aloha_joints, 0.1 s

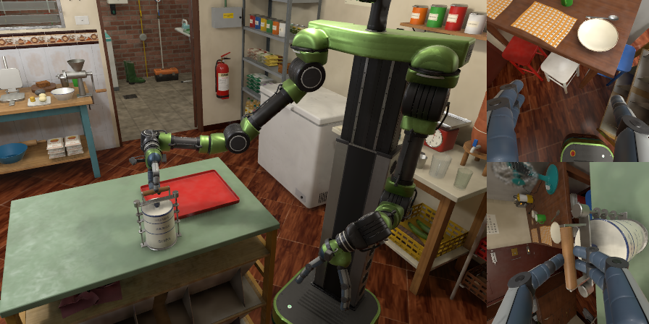R joints 39 41 58 -89 99 -89, 681 -427 1112, 45 63 -64, -25 -60 -76, 11, tips 0 -12 144, 12 15 146, -12 15 146. L joints 7 3 113 41 -88 78, 587 206 1001, 56 5 -82, 0 -100 -6, 126, tips 0 75 145, 12 -74 147, -12 -74 147. Torso joints 710. Base. Camera 1281 497 1814, -66 -57 -48, -66 75 2
[0.121, 0.044, 1.966, 0.712, -1.530, 1.361, 1.00, 0.000, 0.075, 0.145, 0.012, -0.074, 0.147, -0.012, -0.074, 0.147, 0.680, 0.707, 1.004, -1.546, 1.721, -1.547, 0.08, 0.000, -0.012, 0.144, 0.012, 0.015, 0.146, -0.012, 0.015, 0.146, 0.710, 0.000, 0.000, 0.000]

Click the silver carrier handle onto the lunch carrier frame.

[0.119, 0.047, 1.961, 0.711, -1.529, 1.362, 1.00, 0.000, 0.075, 0.145, 0.012, -0.074, 0.147, -0.012, -0.074, 0.147, 0.683, 0.716, 0.941, -1.554, 1.725, -1.599, 0.00, 0.000, 0.017, 0.127, 0.012, -0.010, 0.133, -0.012, -0.015, 0.129, 0.710, 0.000, 0.000, 0.000]
